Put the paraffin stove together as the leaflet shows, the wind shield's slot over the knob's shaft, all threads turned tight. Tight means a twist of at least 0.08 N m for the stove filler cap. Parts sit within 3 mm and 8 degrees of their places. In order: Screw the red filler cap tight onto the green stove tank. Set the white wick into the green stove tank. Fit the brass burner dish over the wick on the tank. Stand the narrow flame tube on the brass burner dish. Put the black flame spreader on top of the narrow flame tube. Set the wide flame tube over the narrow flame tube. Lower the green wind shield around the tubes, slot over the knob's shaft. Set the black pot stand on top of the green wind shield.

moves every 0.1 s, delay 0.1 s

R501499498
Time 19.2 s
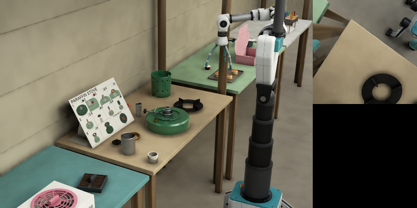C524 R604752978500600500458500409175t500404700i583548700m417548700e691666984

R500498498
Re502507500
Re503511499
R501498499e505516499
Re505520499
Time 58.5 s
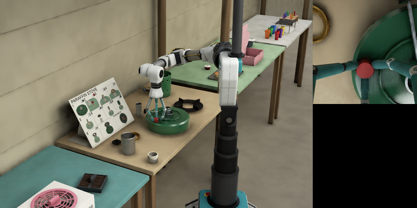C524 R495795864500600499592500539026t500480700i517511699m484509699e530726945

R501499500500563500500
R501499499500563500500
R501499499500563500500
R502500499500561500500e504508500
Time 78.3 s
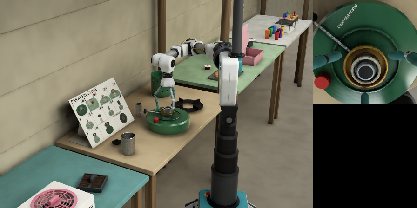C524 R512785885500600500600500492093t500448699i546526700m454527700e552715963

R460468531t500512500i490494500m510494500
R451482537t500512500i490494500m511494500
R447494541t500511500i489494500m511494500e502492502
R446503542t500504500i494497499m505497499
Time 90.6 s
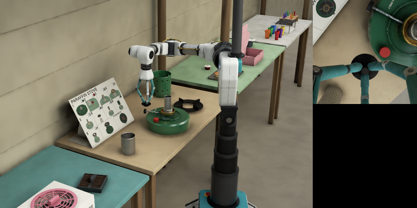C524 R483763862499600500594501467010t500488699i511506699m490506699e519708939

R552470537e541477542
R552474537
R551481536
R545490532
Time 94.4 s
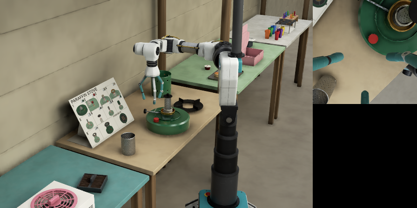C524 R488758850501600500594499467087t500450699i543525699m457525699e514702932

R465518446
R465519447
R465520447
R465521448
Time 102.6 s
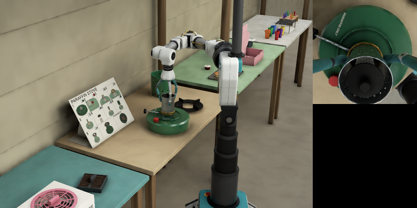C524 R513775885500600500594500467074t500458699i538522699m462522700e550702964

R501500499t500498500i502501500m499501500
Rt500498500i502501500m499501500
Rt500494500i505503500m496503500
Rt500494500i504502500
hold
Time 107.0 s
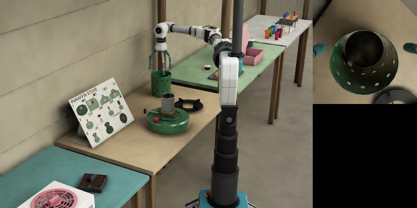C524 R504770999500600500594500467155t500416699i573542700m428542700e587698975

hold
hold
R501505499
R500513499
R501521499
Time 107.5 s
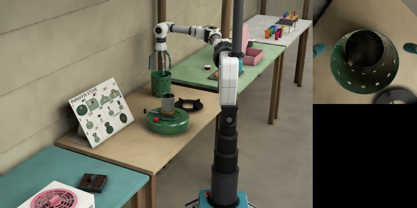C524 R504770999500600500594500467155t500416699i573542700m428542700e587699975

R500524498t500503500i498499500m502499500
R501521498t500506500i496498500m504498500
R501517498
R501509499t500505500i496498500m503498500
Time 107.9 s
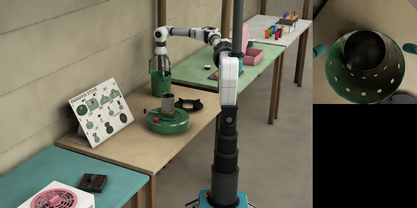C524 R504778999500600500594500467150t500419699i571541700m429541700e586700974

Rt500505500i496498500m503498500
Rt500501500m504498500
Rt500502500i499499500m501499500
Rt500509502i491494502m509495502
Rt500516502i482489503m518490503
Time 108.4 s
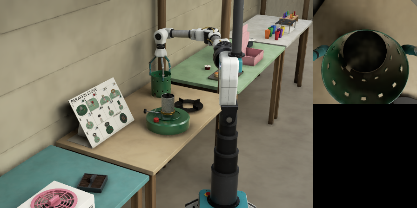C524 R504781999500600500594500467141t500424699i567539700m433539700e586700974

R500494496500501500500t500521501i476486502m524486502
R497487492500503500500t500520501
R491478482500506500500
R484470467500509500500t500518502i477485502m523485502
R479466454500512500500
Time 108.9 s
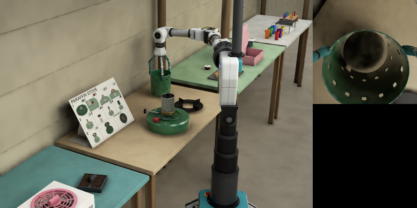C524 R502777999500600500593500463140t500426699i566539700m434539700e586700974

R479464445500514500500
R482463441500516500500
R485462440500516500500
R489462439500516500500
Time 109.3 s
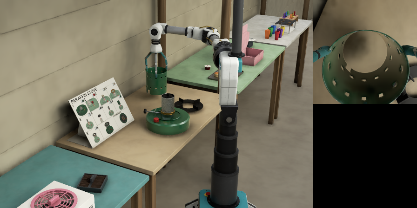C524 R495766990500600500585500448140t500425699i566539700m434539700e584699974

R491461439500516500500
R494462439499516500500
R496461439499516500500
R498462439499516500500
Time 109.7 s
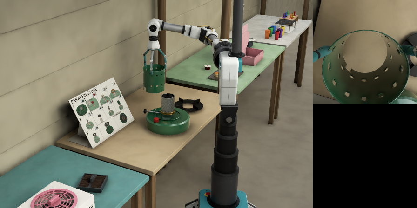C524 R491754970500600500574500433140t500425699i566539700m434539700e580698974

R500462438500516500500e480493497
R502462438500516499500
R504462438499515499500
R507463438499515500500
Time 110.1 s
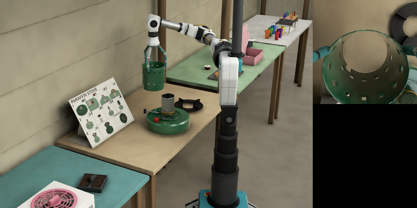C524 R491742949500600501560501420140t500425699i566539700m434539700e573696973

R509464438499516500500
R511465437500516500500
R512466437499516500500
R515468437499516500500
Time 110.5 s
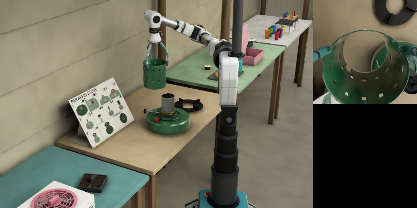C524 R493731929500600500545501410140t500425699i566539700m434539700e564694970

R518469437499516499500e483467490
R521471437500516499500e488455490
R525474437500516499500e490456490
R529480438499516500500e490464488
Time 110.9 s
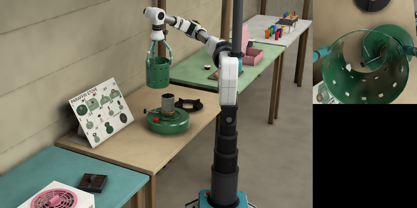C524 R498721908500600500527500404140t500425699i566539700m434539700e555686966

R531488441499515500500e489474489
R530497450499514500500e491483491
R528507461499511500500e494493495
R521514474499509499500
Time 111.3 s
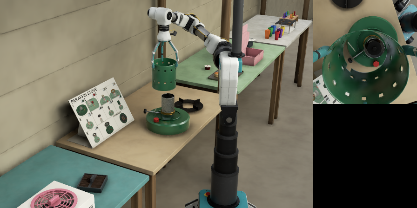C524 R508718889499600501510501401140t500425699i566539700m434539700e550674961

R513516486499506499500
R507514493
hold
hold
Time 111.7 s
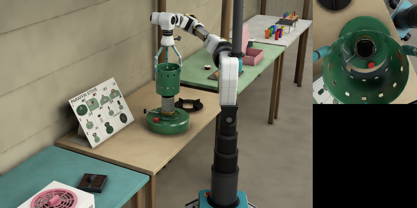C524 R512724884500600500503500400140t500425699i566539700m434539700e549675961

hold
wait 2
R502507500
R502516501500500501500
R502530501
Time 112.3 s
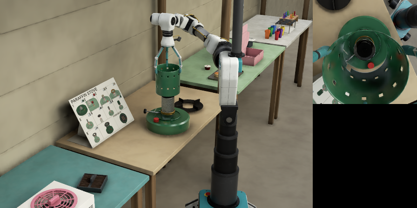C524 R512724884500600500503500400140t500425699i566539700m434539700e549675961

R502540500
R502547499
R501551498
R501551498e507520507
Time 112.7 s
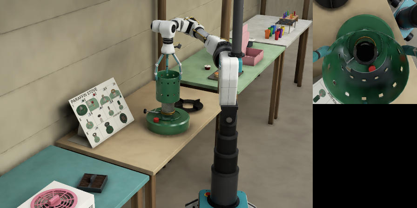C524 R513737885500600500503500400140t500425699i566539700m434539700e550681963

R501550498e506520506
R502542498e506515505
R502532498
R501518499
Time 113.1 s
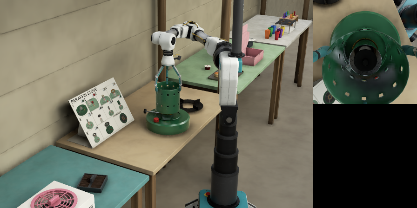C524 R513755885500600500503500400140t500425699i566539700m434539700e551687964

R501508499
hold
hold
hold
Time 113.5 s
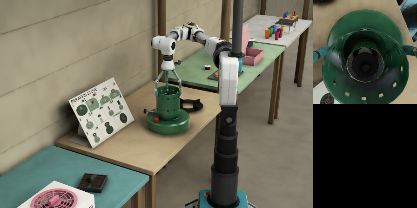C524 R513760885500600499503499400140t500425699i566539700m434539700e551689964

R501500498
R502503498
R502505498
R502505498
R501504498
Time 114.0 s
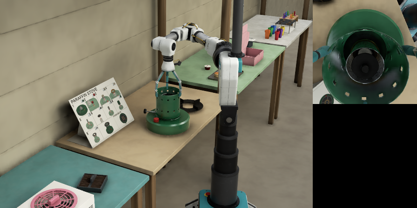C524 R513761885500600500503500400140t500425699i566539700m434539700e551689964

R501503498
hold
hold
R501498499
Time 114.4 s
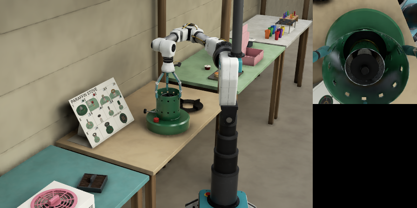C524 R513763884500600499503499400140t500425699i566539700m434539700e550690964

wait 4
R501498499
hold
hold
R501500499t500509501i488493502m512493502
R501501499t500501500i500500501m500500501
Rt500499500i501500500m499500500
Rt500498500i501500500m499500500
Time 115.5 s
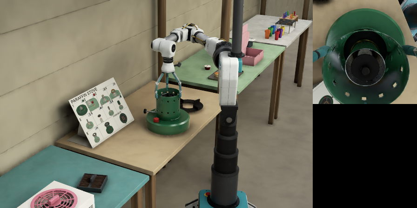C524 R513763885500600499503499400142t500424699i568540700m432540700e551690964

Rt500498500i501501500m499501500
Rt500497500i502501500m498501500
Rt500492500i506503500m494503500
Ri504502500m496502500
Rt500496500i502500499m498500499
R501493498
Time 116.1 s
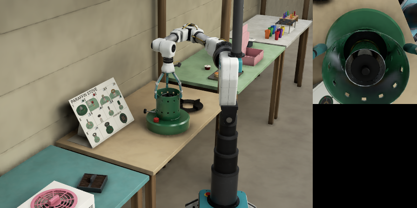C524 R513764885500600499503499400157t500416699i573543700m426543700e551691964

R501482498
R503472507500497500500
R507466521500490499500
R513469538500483499500t500507500i494497500m506497500
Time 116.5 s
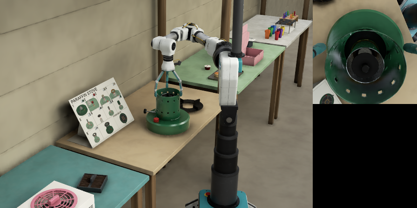C524 R513759885500600499504499400155t500415699i573542699m427542699e551689965

R516474550500478498500t500512500i489494500m511494500
R519483557500476498500t500513500i489494500m511494500
R519489561500476498500t500513500i489493500m511494500
R519495562500476498500t500513500i489493500m511493500
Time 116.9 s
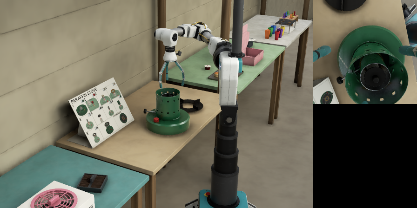C524 R517750900501600499526499403133t500427699i563536699m437536699e568690971

R519499562500476498500t500506500i498499500m502499500
R519505560500475498500t500506501i492496501m508495501
R518511559500475498500t500503500i497499500m503499500
R518519557500475499500t500505500i495497500m505497500
